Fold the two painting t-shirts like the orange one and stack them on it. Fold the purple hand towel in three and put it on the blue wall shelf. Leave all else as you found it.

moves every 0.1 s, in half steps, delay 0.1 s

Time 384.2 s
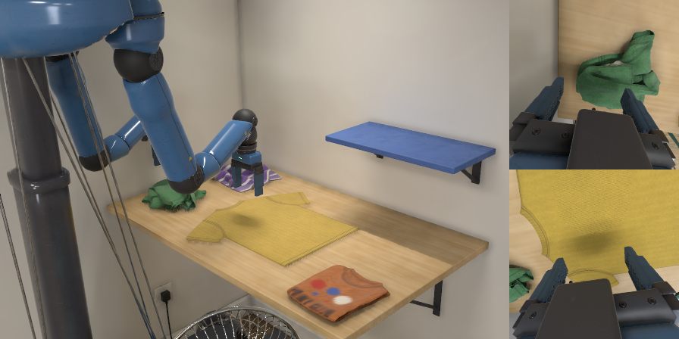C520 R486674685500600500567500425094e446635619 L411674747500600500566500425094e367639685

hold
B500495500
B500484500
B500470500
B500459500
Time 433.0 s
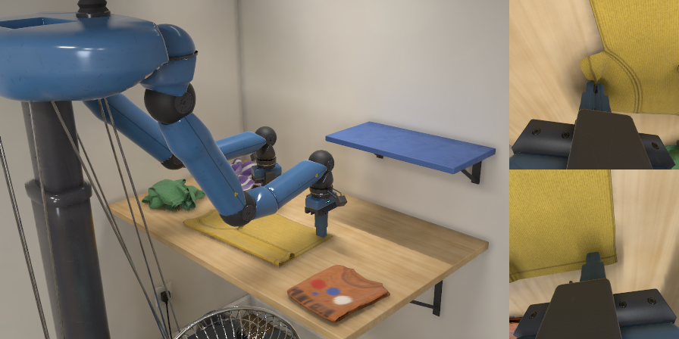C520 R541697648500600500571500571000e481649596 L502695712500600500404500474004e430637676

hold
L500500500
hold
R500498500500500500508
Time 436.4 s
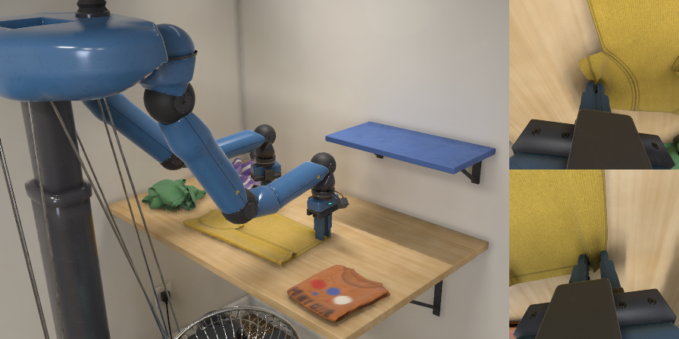C520 R543700649500600500571500571017e482648597 L502694712500600500404500473004e430638676

hold
hold
R500506498500500500496
hold
hold
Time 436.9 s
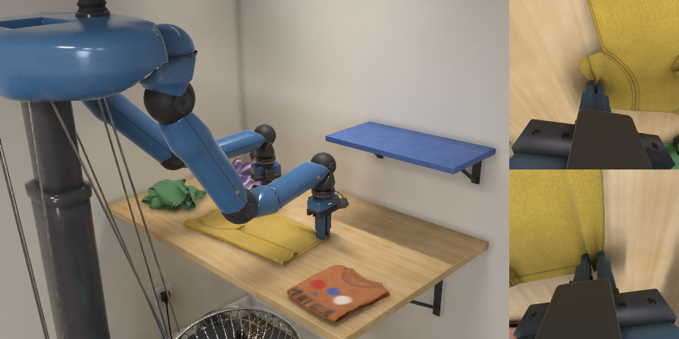C520 R543700649500600500571500571013e482648597 L502694712500600500404500473004e430638676

hold
R498506500500500500496
hold
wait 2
R500506498500500502497
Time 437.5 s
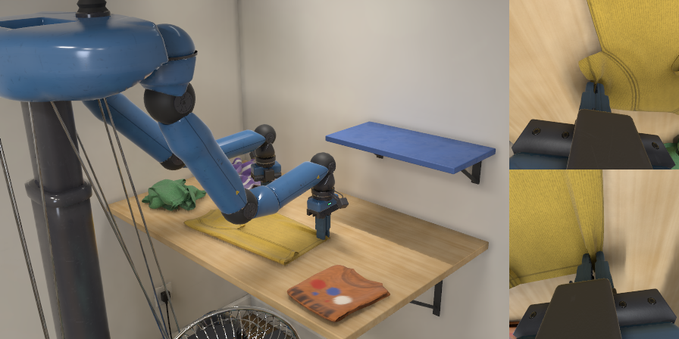C520 R543700649501600500571500571009e482648597 L502694712500600500404500473004e430638676

hold
hold
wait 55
R498500498
R498496498
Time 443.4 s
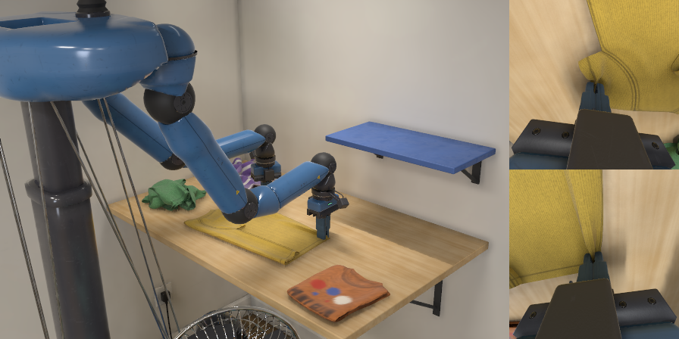C520 R543700649500600500571500571005e482648597 L502694712500600500404500473004e430638676

R498490498
R498484498
R498484498
R498488498
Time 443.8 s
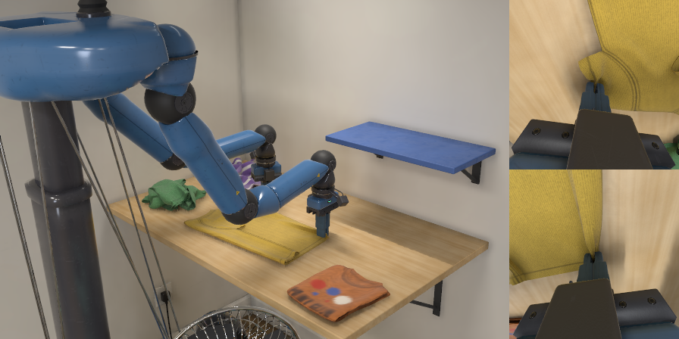C520 R542697649500600500571500571005e482648597 L502694712500600500404500473004e430638676

R498494498
hold
hold
hold
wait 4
